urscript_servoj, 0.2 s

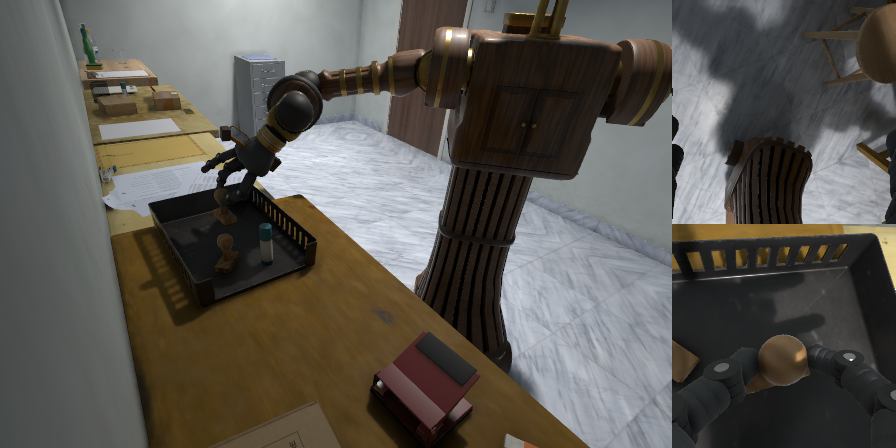R joints 1 78 109 37 -89 151, 502 -652 913, 28 -61 -74, -73 -64 24, 25, tips 0 -23 144, 23 78 145, 0 20 145, -23 89 140. L joints 6 123 126 -63 59 -35, 449 364 1047, 28 -11 -95, 36 -91 21, 126, tips 0 76 145, 23 -74 147, 0 -74 147, -23 -74 147. Torso joints 625. Camera 1165 -260 1285, -84 -17 -51, -23 97 5
servoj([0.0147, 1.3652, 1.8961, 0.6485, -1.5513, 2.6318]) # right
rq_move(204) # right
set_thumb([0.000, -0.023, 0.144]) # right
set_index([0.023, 0.078, 0.145]) # right
set_middle([0.000, 0.020, 0.145]) # right
set_ring([-0.023, 0.089, 0.140]) # right
servoj([0.1064, 2.1424, 2.2017, -1.0916, 1.0343, -0.6095]) # left
rq_move(0) # left
set_thumb([0.000, 0.076, 0.145]) # left
set_index([0.023, -0.074, 0.147]) # left
set_middle([0.000, -0.074, 0.147]) # left
set_ring([-0.023, -0.074, 0.147]) # left
set_torso([0.625])

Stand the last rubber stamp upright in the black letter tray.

servoj([-0.0085, 1.2807, 1.8570, 0.5476, -1.5645, 2.6648]) # right
rq_move(235) # right
set_thumb([0.000, -0.013, 0.141]) # right
set_middle([0.000, 0.004, 0.140]) # right
set_ring([-0.023, 0.090, 0.140]) # right
servoj([0.1089, 2.1370, 2.2022, -1.0956, 1.0388, -0.6077]) # left
